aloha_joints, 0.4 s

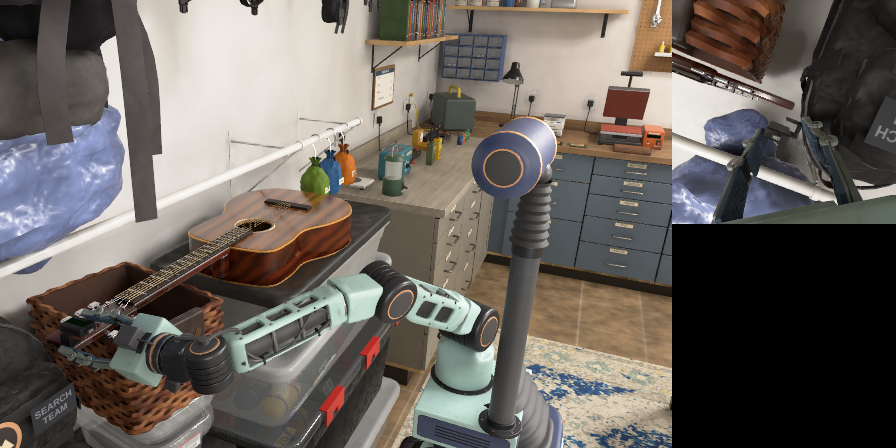R joints -70 54 -13 45 -76 64 59, 586 579 1086, 99 -7 -13, -2 81 -59, 57. Torso joints 178. Camera -148 1193 1622, 37 -86 -35, -91 -41 3
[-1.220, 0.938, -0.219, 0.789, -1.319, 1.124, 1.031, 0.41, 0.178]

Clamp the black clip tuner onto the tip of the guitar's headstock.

[-1.215, 0.988, -0.219, 0.737, -1.317, 1.128, 1.026, 0.33, 0.178]
